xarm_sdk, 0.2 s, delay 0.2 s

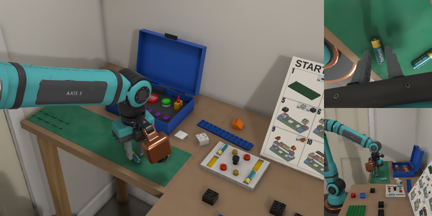R 447 -95 809, 0 0 -100, 91 -42 0, 25. Camera -196 -624 1582, 67 45 -59, 56 -83 0
arm.set_servo_cartesian([447.2, -94.6, 809.1, -179.8, 0.0, 65.3])
arm.set_gripper_position(194)

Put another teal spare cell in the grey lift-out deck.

arm.set_servo_cartesian([447.0, -94.7, 798.6, -179.9, 0.0, 65.3])
arm.set_gripper_position(70)
